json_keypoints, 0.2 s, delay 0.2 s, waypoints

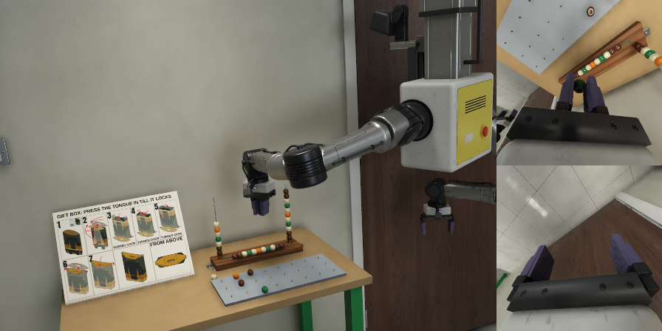R 140 -220 721, 0 0 -100, 78 62 0, 94. L 408 488 968, 0 -1 -100, 96 26 -1, 19. Base. Camera -705 1537 1503, 72 -65 -24, -69 -72 -9
{"right": {"points": [139.8, -220.5, 840.7, 95.4, -255.4, 720.4, 184.7, -184.6, 720.9]}, "left": {"points": [408.1, 488.6, 1088.4, 426.4, 492.6, 968.3, 388.8, 482.4, 968.5]}, "base": [0.0, 0.0, 0.000]}

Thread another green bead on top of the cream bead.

{"right": {"points": [140.4, -219.9, 840.4, 96.0, -255.5, 720.3, 184.9, -184.0, 720.4]}, "left": {"points": [477.2, 517.6, 1148.4, 494.8, 522.5, 1028.4, 460.2, 512.7, 1028.3]}, "base": [0.0, 0.1, -0.001]}
